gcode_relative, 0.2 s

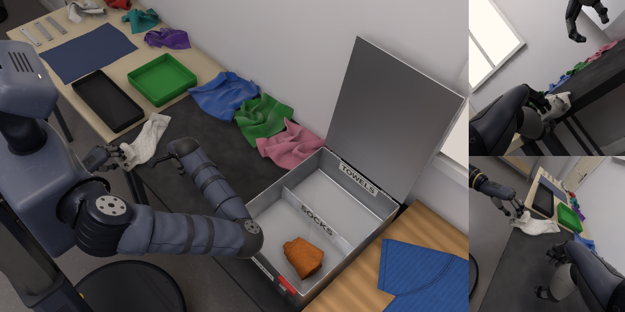R 404 18 914, 0 0 -100, 33 94 0, 50, tips 15 14 124, 21 80 125, 4 79 125, -13 80 121, -28 82 109. L 305 248 809, 71 -1 -70, -70 1 -71, 19, tips 15 -31 124, 21 -65 126, 4 -65 126, -13 -60 122, -28 -61 109. Base. Camera -26 -738 2062, 41 46 -79, 73 -68 -1

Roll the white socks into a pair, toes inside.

T1 G91 G1 X0.0 Y0.0 Z0.0 A0.0 B0.0 C0.0 S50.4
T2 G91 G1 X-0.9 Y-0.3 Z2.4 A0.0 B7.1 C0.0 S17.9
